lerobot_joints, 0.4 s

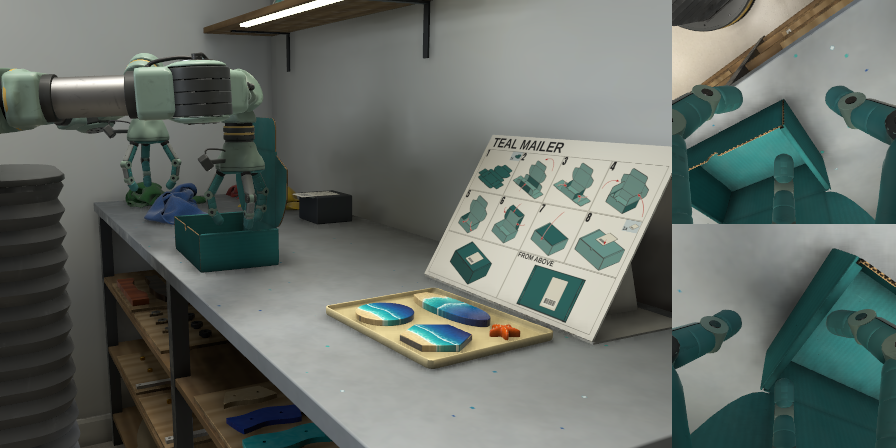R joints 93 28 -92 93 -123 109 124, 527 -121 106, 0 0 -100, 6 100 0, 72, tips 0 -44 146, 38 22 147, -38 22 147. L joints 83 40 -69 121 -137 136 115, 419 175 150, 1 0 -100, 6 100 0, 71, tips 0 44 147, 38 -22 147, -37 -22 147. Torso joints 364. Base. Camera 83 -1383 330, 45 88 -18, 89 -46 0
{"right_j1.pos": 93.0, "right_j2.pos": 27.8, "right_j3.pos": -91.6, "right_j4.pos": 93.0, "right_j5.pos": -122.8, "right_j6.pos": 108.8, "right_j7.pos": 123.8, "right_grip.pos": 51, "right_thumb_x.pos": 0.0, "right_thumb_y.pos": -44.2, "right_thumb_z.pos": 146.3, "right_index_x.pos": 37.9, "right_index_y.pos": 22.4, "right_index_z.pos": 146.9, "right_middle_x.pos": -38.0, "right_middle_y.pos": 22.2, "right_middle_z.pos": 146.6, "left_j1.pos": 83.4, "left_j2.pos": 40.3, "left_j3.pos": -68.8, "left_j4.pos": 120.5, "left_j5.pos": -137.4, "left_j6.pos": 136.0, "left_j7.pos": 115.1, "left_grip.pos": 50, "left_thumb_x.pos": 0.0, "left_thumb_y.pos": 43.7, "left_thumb_z.pos": 147.1, "left_index_x.pos": 37.7, "left_index_y.pos": -21.6, "left_index_z.pos": 146.6, "left_middle_x.pos": -37.5, "left_middle_y.pos": -21.8, "left_middle_z.pos": 146.8, "t1.pos": 364.5, "forward.pos": 0.0, "left.pos": 0.0, "turn_left.pos": 0.0}

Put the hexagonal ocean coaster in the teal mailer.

{"right_j1.pos": 96.7, "right_j2.pos": 36.0, "right_j3.pos": -91.3, "right_j4.pos": 101.8, "right_j5.pos": -120.9, "right_j6.pos": 111.5, "right_j7.pos": 121.7, "right_grip.pos": 72, "right_thumb_x.pos": 0.0, "right_thumb_y.pos": -59.7, "right_thumb_z.pos": 146.3, "right_index_x.pos": 51.6, "right_index_y.pos": 29.7, "right_index_z.pos": 146.7, "right_middle_x.pos": -51.6, "right_middle_y.pos": 30.3, "right_middle_z.pos": 146.6, "left_j1.pos": 83.3, "left_j2.pos": 40.2, "left_j3.pos": -68.9, "left_j4.pos": 120.6, "left_j5.pos": -137.4, "left_j6.pos": 136.0, "left_j7.pos": 115.2, "left_grip.pos": 50, "left_thumb_x.pos": 0.0, "left_thumb_y.pos": 43.8, "left_thumb_z.pos": 147.1, "left_index_x.pos": 38.5, "left_index_y.pos": -22.1, "left_index_z.pos": 146.6, "left_middle_x.pos": -37.7, "left_middle_y.pos": -22.1, "left_middle_z.pos": 146.7, "t1.pos": 364.5, "forward.pos": 0.0, "left.pos": 0.0, "turn_left.pos": 0.0}
